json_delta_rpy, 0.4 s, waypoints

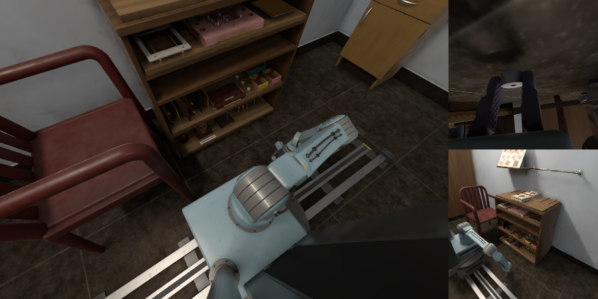R 248 -382 33, 12 51 -85, -97 24 1, 25. Base. Head -31 60. Camera -3 150 1011, 42 -26 -87, -52 -85 0

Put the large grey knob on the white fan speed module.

{"arm": {"position": {"x": -1.8, "y": -10.8, "z": 60.7}, "rotation": {"roll": -10.3, "pitch": 2.3, "yaw": 0.0}, "grip": 0.23}, "head": {"pan": 0.1, "tilt": 0.0}}
